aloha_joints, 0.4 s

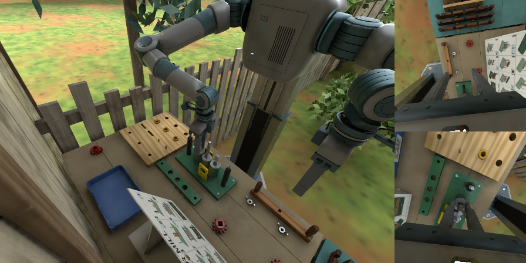R joints 70 20 -102 114 -116 81 -6, 441 -20 93, 0 0 -100, -97 -25 0, 31. L joints 87 72 -88 129 89 -90 -32, 448 369 295, 0 -1 -100, 100 0 0, 70. Torso joints 875. Base. Camera 869 351 683, -55 -51 -66, -73 68 9
[1.515, 1.249, -1.538, 2.257, 1.545, -1.562, -0.566, 0.55, 1.220, 0.340, -1.782, 1.992, -2.018, 1.422, -0.103, 0.24, 0.875, 0.000, 0.000, 0.000]

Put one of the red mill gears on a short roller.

[1.515, 1.248, -1.538, 2.256, 1.545, -1.562, -0.566, 0.55, 1.238, 0.342, -1.769, 2.011, -1.994, 1.438, -0.096, 0.23, 0.875, 0.000, 0.000, 0.000]
